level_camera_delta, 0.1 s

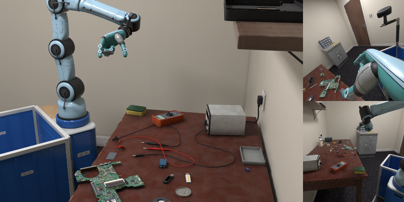R -179 396 1638, 15 57 -81, -98 -1 -18, 64, tips 18 -1 148, 18 112 150, 7 52 88, -12 48 79, -25 46 71. Camera 769, 0 36 93, 100 0 0

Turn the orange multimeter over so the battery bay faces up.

R533520512512483514501t500499500i500501500m500500500r500500500l500500499
